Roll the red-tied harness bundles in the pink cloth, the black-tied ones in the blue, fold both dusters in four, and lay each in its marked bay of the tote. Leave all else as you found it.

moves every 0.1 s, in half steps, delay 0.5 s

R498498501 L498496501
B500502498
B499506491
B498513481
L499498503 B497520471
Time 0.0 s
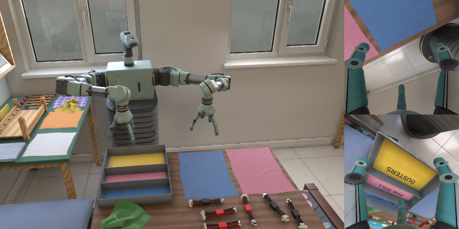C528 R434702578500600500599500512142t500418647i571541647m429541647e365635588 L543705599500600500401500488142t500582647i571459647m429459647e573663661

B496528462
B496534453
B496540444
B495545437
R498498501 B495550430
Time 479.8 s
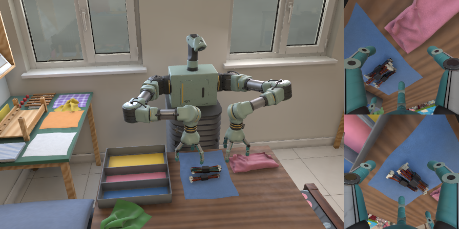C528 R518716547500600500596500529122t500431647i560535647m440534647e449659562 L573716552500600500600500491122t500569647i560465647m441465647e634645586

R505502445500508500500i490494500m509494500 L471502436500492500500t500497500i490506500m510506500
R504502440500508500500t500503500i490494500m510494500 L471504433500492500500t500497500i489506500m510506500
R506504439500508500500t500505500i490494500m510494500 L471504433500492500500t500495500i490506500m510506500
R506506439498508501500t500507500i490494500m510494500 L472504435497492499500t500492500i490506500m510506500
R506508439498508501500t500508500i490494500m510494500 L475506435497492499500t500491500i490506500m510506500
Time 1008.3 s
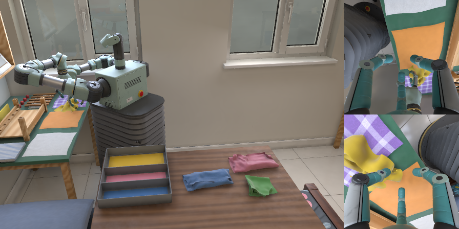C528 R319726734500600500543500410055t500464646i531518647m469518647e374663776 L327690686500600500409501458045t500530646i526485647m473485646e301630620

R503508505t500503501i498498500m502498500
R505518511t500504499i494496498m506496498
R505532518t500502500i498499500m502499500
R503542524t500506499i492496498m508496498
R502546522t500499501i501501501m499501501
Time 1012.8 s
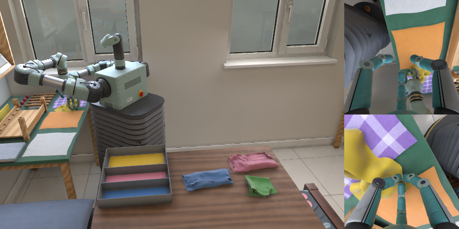C528 R315739736500600500543500410002t500494647i505506647m488506641e374672775 L327690686500600501409501458045t500530646i526485647m473485646e301630620

R509494499
R514486500
R517480501
R518474503
R518472503
R517476501
R514480500
hold
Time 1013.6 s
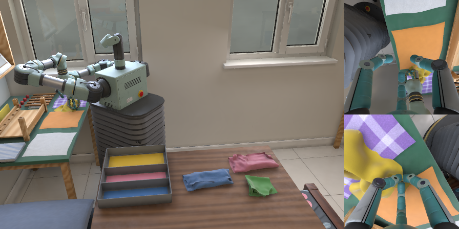C528 R317737736500600500543500410002t500494647i505506647m489506641e375672776 L327691686501600501409501458045t500530646i526485647m473485646e301630620

R506492501
hold
hold
hold
hold
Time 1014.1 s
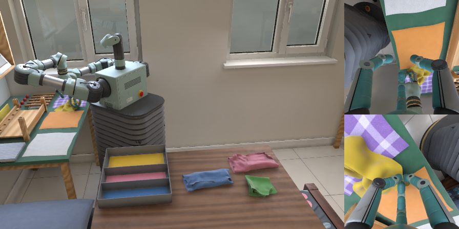C528 R319734737500600500543500410002t500494647i505506647m489506641e376669778 L327690686500600501409501458045t500530646i526485647m473485646e301630620

R506498501500502500500 L495500508500508500500t500498500i498501500m503501500
R511498502 L488502515500516500500t500497499i495503498m504502499
R519498504500506500500 L474506526500528500500t500498500i498501500m502501500
R525498505500506500500 L466510536500538500500t500496499i495503498m504503499
R528496506500508500500 L460512542501544502500t500501500i501500500m499500500
R530496507500508500500 L458512546499548503500t500501501m499500501
R530496507498508501500 L458512546499550503500i503498501
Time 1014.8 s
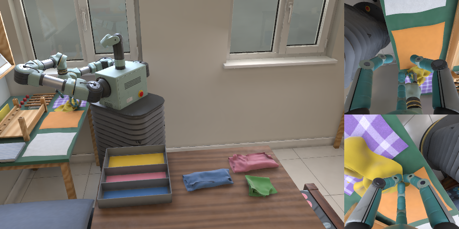C528 R320734737500600500542500409002t500494647i505506647m489506641e377669778 L326691686501600501409501460043t500529646i525485647m474485646e301630621

R530498507498508501500 L458512546501550502500
R530498507500508500500 L463514545500550500500
R532498506500508500500 L464514547500550500500
R533498507500510500500 L468514547500550500500
R533498507500510500500 L469514548501550502500
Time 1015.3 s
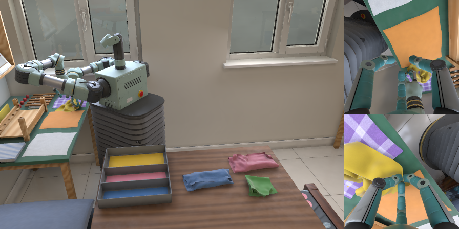C528 R324734738500600500538500408001t500494647i505506647m489506641e380669781 L319693693501600500401501485039t500528646i523487646m476486646e300631626

R533498507500510500500 L474512548501550502500
R534498504500508500500 L476514548501550502500
R534498504499508498500 L479514549501550502500
R534498504499508498500 L481514548501550502500
R535498506500508500500 L482514550501552502500
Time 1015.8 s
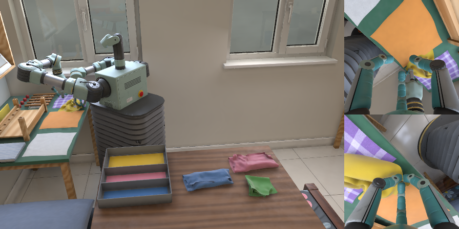C528 R329734739500600500533500406001t500494647i505506647m489506641e383670785 L311696702501600500402501518041t500528647i524486646m475486647e300632634

R535498506500508500500 L484514549500552500500
R535496506500508500500 L484514549500552500500
R534496504500508500500 L484514549500550500500
R534496504500508500500 L484514549501550502500
R537498505500508500500 L484514549501550502500
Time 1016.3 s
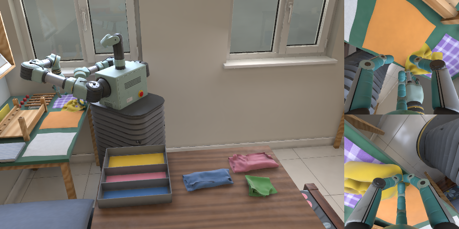C528 R336734740500600500527500404001t500494647i505506647m489506641e387671789 L306699711500600500413500550041t500528647i524486646m475486647e300633643

R537498505500510500500 L486514549501550502500
R538498504500510500500 L488514548501550502500
R537498505500510500500i470479473 L491514549500550500500
R535498503500508500500 L492514548500548500500
R531498504500506500500 L494512542500542500500
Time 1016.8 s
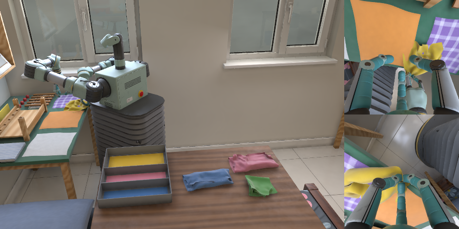C528 R342734742500600500522500402001t500494647i505506647m489506641e391672792 L302702721500600500435501576041t500528647i524486646m475486647e301634652

R525498503 L497510533501534502500
R517498501 L499506520501522502500
R509498499500502500500
hold
hold
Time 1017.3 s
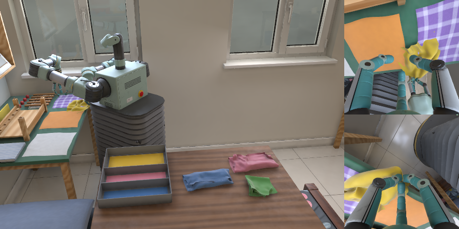C528 R349734743500600500516500401001t500494647i505506647m489506641e396673795 L300706731500600499464501593041t500528647i524486646m475486647e303637662

hold
hold
hold
hold
R501498497
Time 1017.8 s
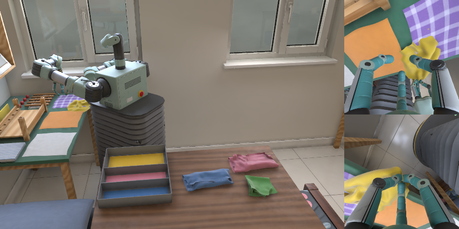C528 R351734743500600500514500401001t500494647i505506647m489506641e397673796 L299707734500600500476500597041t500528647i524486646m475486647e304637665

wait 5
L508506490500494500500t500502500i502499500m499499500
L518518479500486500500
L531534466500474500500
L542548454500466500500
L548556445502458499500
L550562442502456499500
L552562440502454499500
L550562442500456500500
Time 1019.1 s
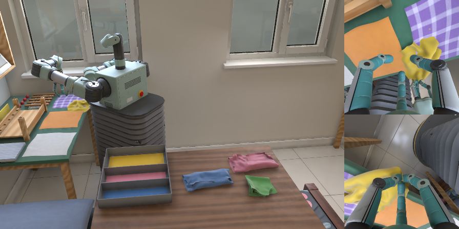C528 R351734743500600500514500401001t500494647i505506647m489506641e397673796 L301709732500600499470500595044t500530647i526485647m474485647e303638663

L544552450500462500500
L536540460500470500500
L523524476
L513512487499490498500
hold
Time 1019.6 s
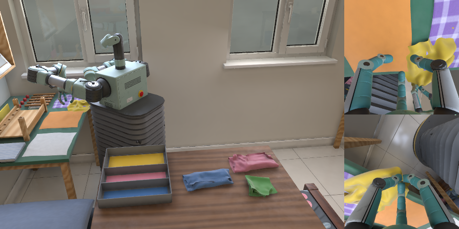C528 R351734743500600500514500401001t500494647i505506647m489506641e397673796 L310721722500600500444500583044t500530647i526485647m474485647e299645654

hold
hold
L500508500
L498518501
L495534503
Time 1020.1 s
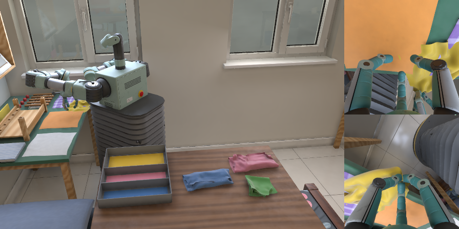C528 R351734743500600500514500401001t500494647i505506647m489506641e397673796 L315727717500600500434500575044t500530647i526485647m474485647e297649651

L494544506
L496546505
L498544504
L500536500
L502530499
L502518499
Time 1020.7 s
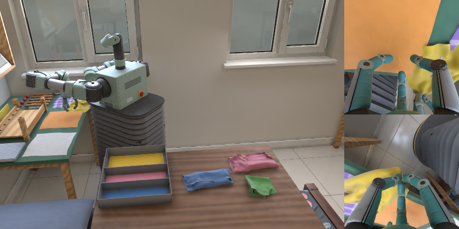C528 R351734743500600500514500401001t500494647i505506647m489506641e397673796 L314731717500600500434501575044t500530647i526485647m474485647e297652652

L502510499
hold
hold
Lt500495500i497502500m504503500
Lt500494500i496503500m505503500
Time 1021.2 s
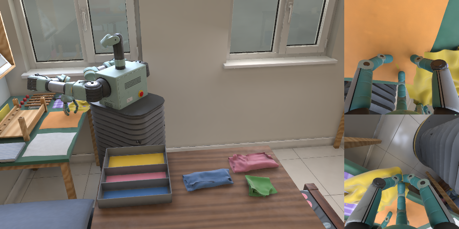C528 R351734743500600500514500401001t500494647i505506647m489506641e397673796 L313738718500600500434501575044t500530647i526485647m474485647e297657653

hold
Lt500494499i496502500m506504499
Lt500494500i496502500m506504499
Li496502500m502501499
Lt500495500i496502500
Lt500494500i496502500
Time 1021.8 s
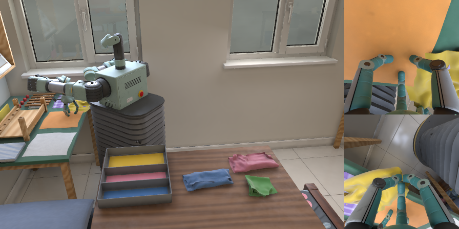C528 R351734743500600500514500401001t500494647i505506647m489506641e397673796 L314739718501600500434500575038t500526647i524487647m476485647e297657653

Li496502500
Lt500494500i496503500
Li496503500
Lt500499499i495503500
Li495502500
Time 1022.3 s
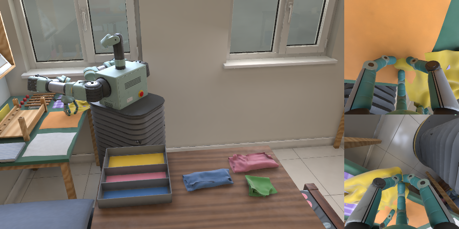C528 R351734743500600500514500401001t500494647i505506647m489506641e397673796 L313739718501600500434500575028t500519647i518489647m478487647e297657653

Li495503500
Li495503500
Li495503500
Li495503499
Li494503499
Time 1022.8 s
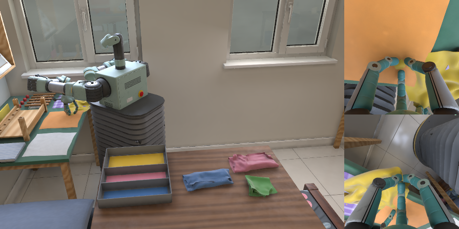C528 R351734743500600500514500401001t500494647i505506647m489506641e397673796 L313739718500600500434500575021t500516647i512493647m478487647e297657653

Li495503499
Li495503500
Lt500497499i497501498m502502499
Lt500492497i492504495m509505497
Lt500488495i488507491m514509494
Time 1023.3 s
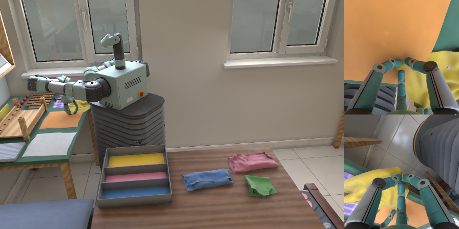C528 R351734743500600500514500401001t500494647i505506647m489506641e397673796 L313739718500600500434500575016t500516647i505497647m478487646e297657653

Lt500489495i488507491m514508494
Lt500490495i490507492
hold
hold
hold
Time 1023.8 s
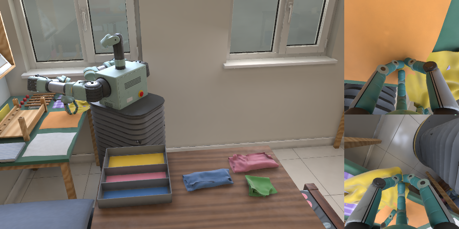C528 R351734743500600500514500401001t500494647i505506647m489506641e397673796 L313739718500600500434500575007t500513646i499500644m482490645e297657653

L502492499
L503486501
L503478501
L504470502
L504466502
L504464502m510506495
L506470501
L504474502
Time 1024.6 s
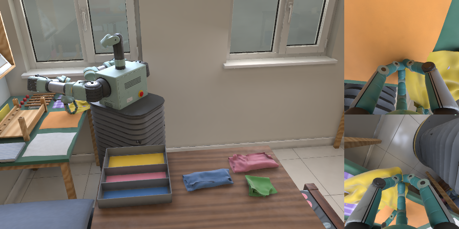C528 R351734743500600500514500401001t500494647i505506647m489506641e397673796 L313739718500600500434500575004t500511645i498500644m485492644e297657653

Li490507493
L503490501
hold
hold
R501486502500498500500 L500488500
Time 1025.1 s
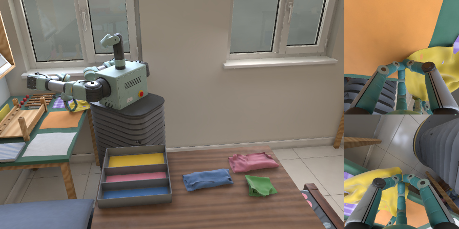C528 R351734743500600500514500401001t500494647i505506647m489506641e397673796 L314733718500600500434500575004t500511645i498500643m486492644e297653653

R500474504500494500500 L501476502500498500500
R498454508500490500500 L498458504501496502500
R496440512500486500500 L499444506501494502500
R494430513500484500500 L499436506500492500500
R493424514500484500500 L499432506500492500500e508454502
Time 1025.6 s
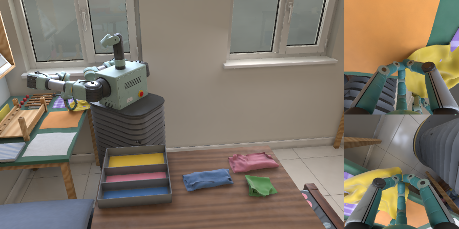C528 R351734743500600500515500401001t500494647i505506647m489506641e397673796 L314731719500600500434500575004t500511645i497500644m485492644e298652653

R493422514500484500500 L499430506500490500500
R493422514500482500500 L499428506500492500500
R495422515500482500500 L499428503500490500500
R494424513500482500500 L501426502500492500500
R494422513500482500500 L501426502498492501500
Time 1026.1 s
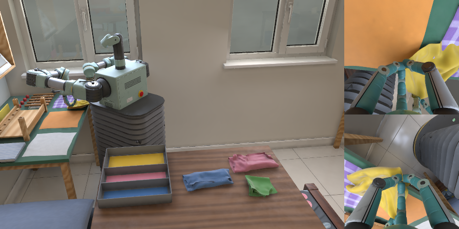C528 R350722745500600500524500403001t500494647i505506647m489506641e397665797 L313721720500600500430500572004t500511645i497500644m485492644e298646653

R494422513500482500500 L503426501498492501500
R494422513500482500500 L502426499500490500500
R494422513500484500500 L503426498500488500500
R495422510500484500500 L503424498500486500500
R495422510500484500500 L504424495500486500500
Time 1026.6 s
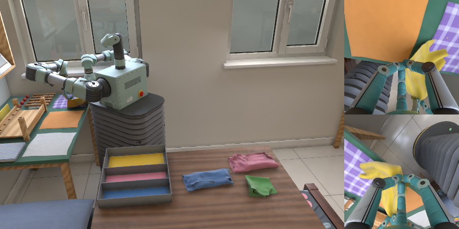C528 R348709748500600500534500406001t500494647i505506647m489506641e398654797 L313708721500600500427500568004t500511645i497500644m485492644e300637652

R494422509500484500500 L506424494500488500500
R495422510502484499500 L506424494500488500500
R495422510500484500500 L506422494500488500500
R497422509500484500500 L507422493500486500500
R495422510500484500500 L509422492500486500500
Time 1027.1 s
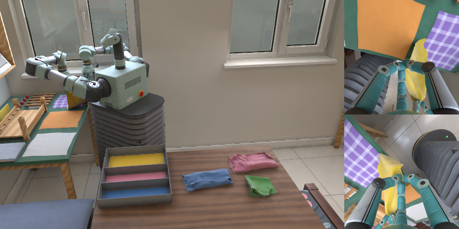C528 R347694751500600500545500410001t500494647i504506647m489506641e400643796 L313694721500600500422500562004t500511645i497500644m485492644e303629651

R495422508500484500500 L510422489500486500500t500500502i505499503m496497503
R495422508500484500500 L511422488500488500500t500498502
R495422508501484502500 L509420487500488500500t500497501m496498502
R495422508501484502500 L510420486500488500500t500494499i503500501
R495424508501484502500 L511422488500488500500t500493499
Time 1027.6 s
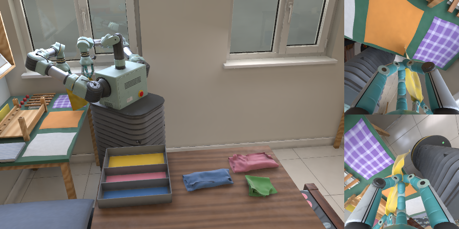C528 R345678753500600500555500416001t500494647i504506647m489506641e402632794 L314678720500600500416500554005t500511645i497500644m485492644e306620649

R497440507500488500500 L510438489500490500500t500493499
L507462493t500493499
Lt500495497i500504498m505503498
Lt500494497i499505498m506504498
Li499506497m506503498
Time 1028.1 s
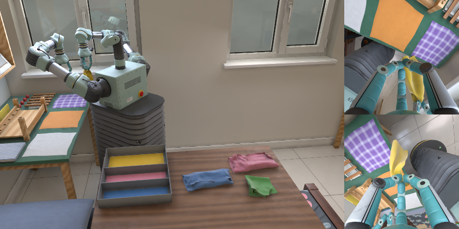C528 R344664755500600500563500423001t500494647i504506647m489506641e403622790 L316664717500600500412500547007t500509648i500496646m481489647e311612647

Lt500495497i499505498
Lt500496497i500505498
hold
Li500504499
Lt500496498
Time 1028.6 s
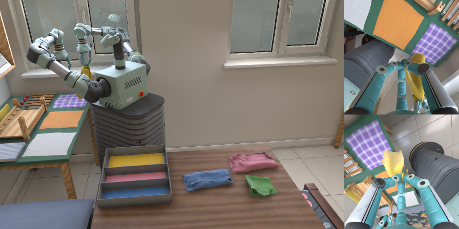C528 R344661756500600500565500424001t500494647i504506647m489506641e404619788 L316661717500600500411500545003t500507648i500495646m486492645e312610647

Li500504499
Lt500499499i504501501m502501501
hold
Lm502501501
Lt500498500m503502501
